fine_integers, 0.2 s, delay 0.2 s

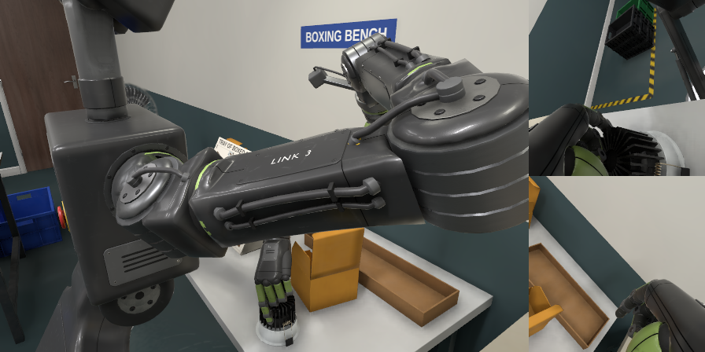R 441 -198 384, 0 1 -100, 97 26 0, 39, tips 15 10 124, 15 84 126, 6 44 74, -10 41 66, -22 39 60. L 280 -83 72, 15 -19 -97, 79 61 0, 53, tips 15 -1 125, 15 -94 125, 7 -43 74, -10 -40 66, -21 -39 59. Base. Camera -61 -613 613, 48 80 -36, 85 -53 -3
44094,-19806,38361,-19044,-24872,-140,3868,1512,993,12436,1478,8371,12555,614,4350,7407,-999,4068,6591,-2162,3888,5965,28033,-8295,7224,12923,26201,-1497,5271,1495,-114,12457,1484,-9421,12534,663,-4349,7390,-966,-4046,6589,-2129,-3928,5948,0,0,0

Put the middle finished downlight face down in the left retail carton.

44076,-19812,38366,-19047,-24879,-144,3857,1501,1014,12437,1482,8353,12555,616,4305,7360,-1001,4072,6592,-2141,3884,5972,27990,-8325,7542,12922,26196,-1501,3421,1707,-3897,12073,1794,-5365,12061,664,-4355,6972,-964,-4046,6169,-2033,-3928,5634,12,14,0
